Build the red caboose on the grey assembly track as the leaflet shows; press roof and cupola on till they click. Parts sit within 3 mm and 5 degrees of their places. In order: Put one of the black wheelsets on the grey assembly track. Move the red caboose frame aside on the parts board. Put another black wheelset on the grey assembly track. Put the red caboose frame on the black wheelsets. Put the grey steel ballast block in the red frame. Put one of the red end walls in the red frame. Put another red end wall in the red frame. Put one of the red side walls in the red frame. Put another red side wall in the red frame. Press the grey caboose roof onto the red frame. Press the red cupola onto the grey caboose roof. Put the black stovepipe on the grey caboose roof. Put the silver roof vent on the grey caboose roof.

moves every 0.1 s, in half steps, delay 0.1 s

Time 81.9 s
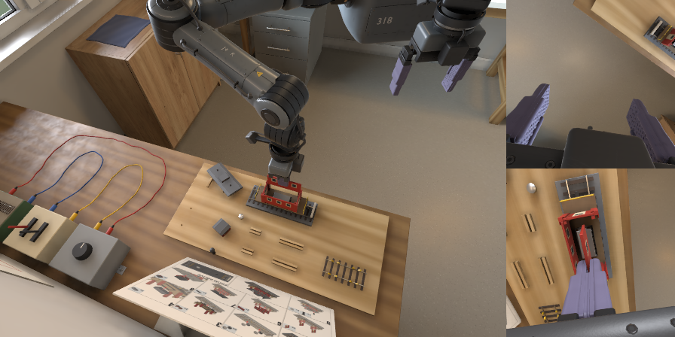C556 R507670353500600499536501593002e453577396 L577607367500600500400500499094e650515382

hold
hold
hold
hold
R500508500
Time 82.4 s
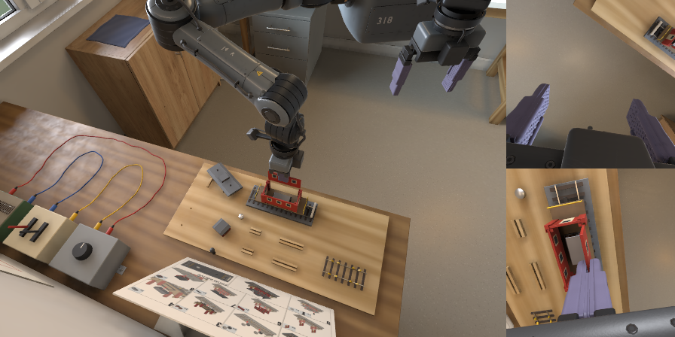C556 R507671356500600500536500593002e453577397 L577607367500600500400500499094e650515382

R498516499
R500518500
R501514498
hold
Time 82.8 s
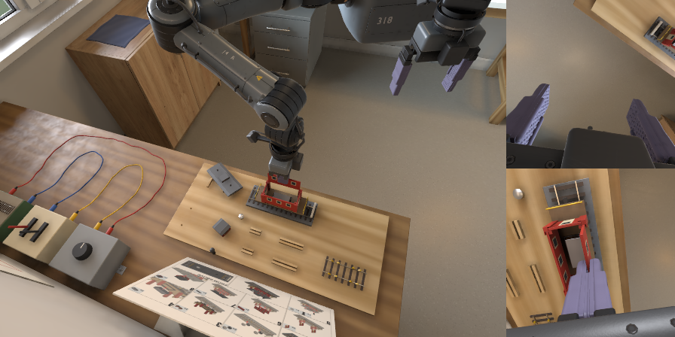C556 R507674356500600500536500593002e453578396 L577607367500600500400500499094e650515382

R500502500
hold
hold
R500520500
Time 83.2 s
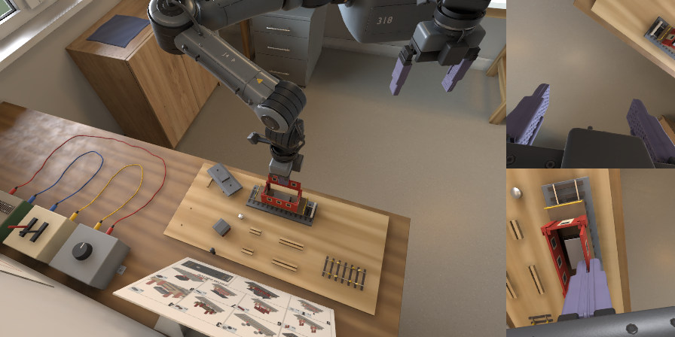C556 R507675356500600500536500593002e453579396 L577607367500600500400500499094e650515382

R500540500
R500546500
R500540500498500499510
R500524500
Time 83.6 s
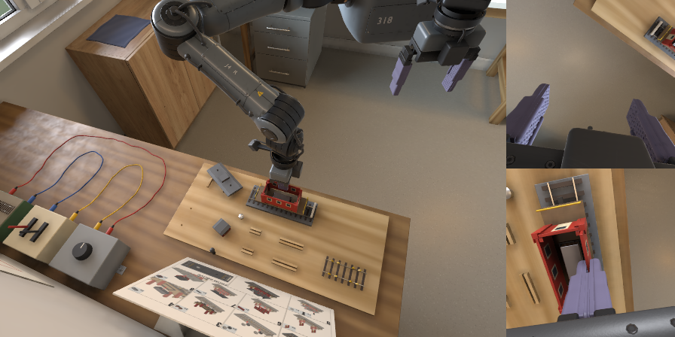C556 R507683356500600500536500593002e454581395 L577607367500600500400500499094e650515382

hold
hold
hold
hold
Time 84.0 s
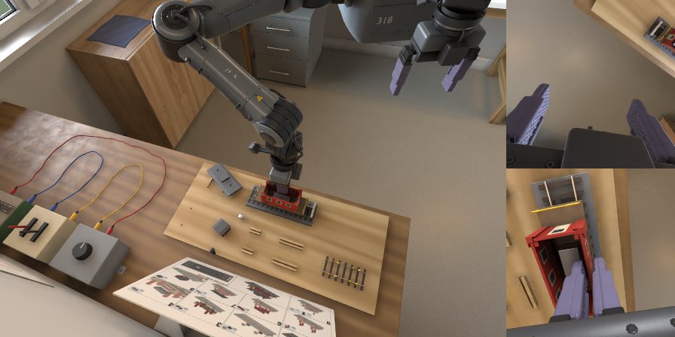C556 R507685356500600499536500593012e454583394 L577607367500600500400500499094e650515382

hold
hold
R494476504500502500500
R480456508498506499500
R450464520497516496500
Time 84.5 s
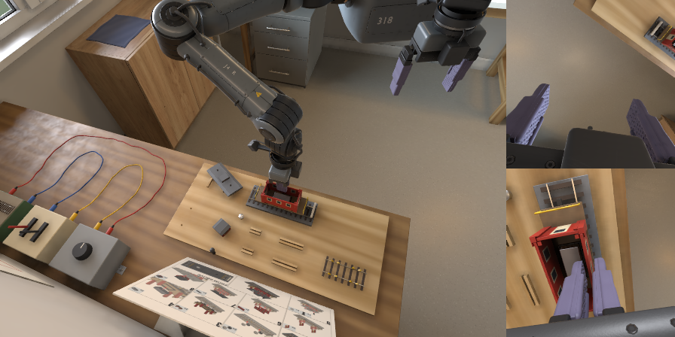C556 R506681356500600499537501593012e454582395 L577607367500600500400500499094e650515382

R421482535497526496540
R407498541497530496540
R405508541495532497540
R407516540495532497540
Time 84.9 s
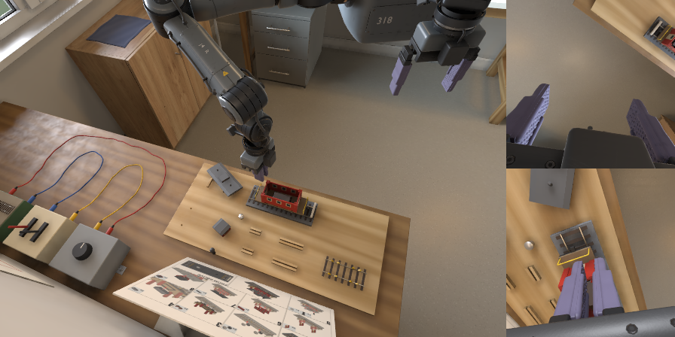C556 R488678364502600496555502584012e446582416 L577607367500600500400500499094e650515382

R407522540495530496540
R409530536495530497540e499510593
R415538534495530497530e503512577
R431544527495524497500e504508551
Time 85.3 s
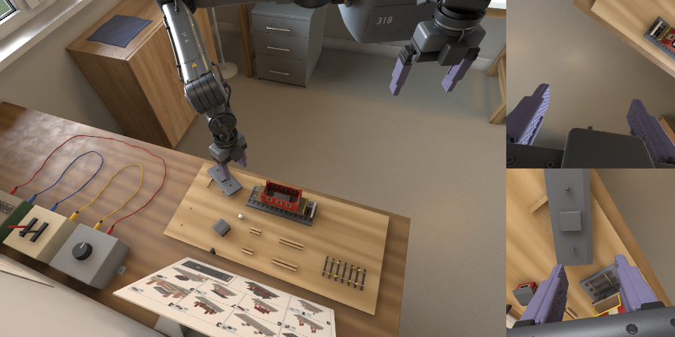C556 R468684373503600491573503568063e444584439 L577607367500600500400500499094e650515382

R448544519496518498500e503504526
R471534510
R488520503
R498510499500502500500
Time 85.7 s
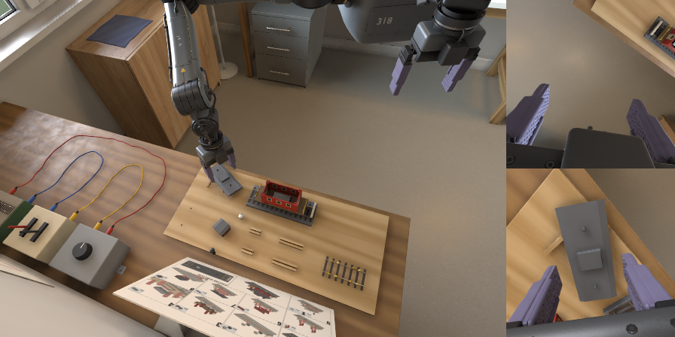C556 R459692376504599489580504560072e444585446 L577607367500600500400500499094e650515382

hold
hold
hold
R501514498
R502530496499500502500
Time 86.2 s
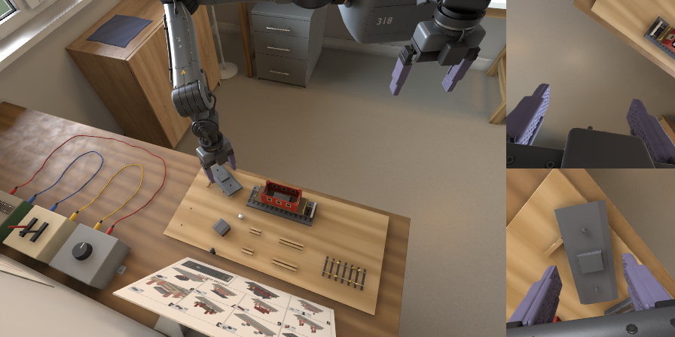C556 R458693376504599489581503559072e444585445 L577607367500600500400500499094e650515382

R502534496
R501530498
R501518498
hold
